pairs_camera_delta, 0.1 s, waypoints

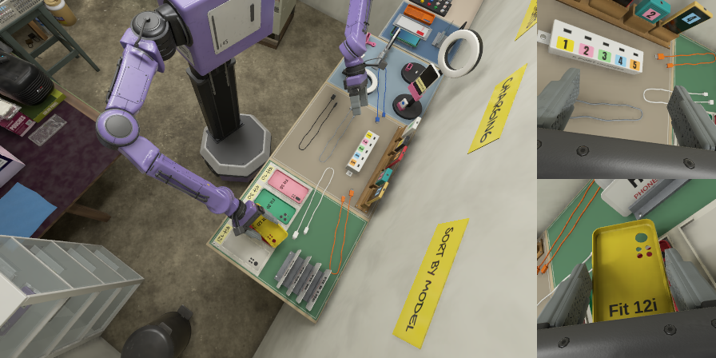R -8 177 870, 70 53 48, -68 70 21, 77. L 354 -276 930, 30 85 44, -53 53 -67, 92. Base. Camera 978, 5 -32 -95

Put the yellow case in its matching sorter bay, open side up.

R: position x=-51 y=+49 z=-3 rotation rx=-11.4 ry=-7.9 rz=-4.8 grip=-4 | L: position x=+16 y=-70 z=+5 rotation rx=+4.6 ry=+14.2 rz=-0.6 | base forward=+0 left=+0 turn_left=+0.0
